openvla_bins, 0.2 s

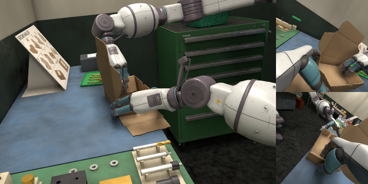R -72 -28 1024, 7 90 42, 33 38 -86, 29, tips 22 39 154, 30 88 155, 6 88 155. L -6 38 845, -27 16 95, 93 -21 30, 119, tips 21 21 148, 29 -138 149, 6 -138 150. Base. Camera 1243, -9 -92 -38

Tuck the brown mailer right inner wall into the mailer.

128 128 128 128 128 128 17 129 139 124 128 119 126 128 124 127 128 128 128 128 128 128 255 128 128 128 128 128 128 128 128 128 128 128 128
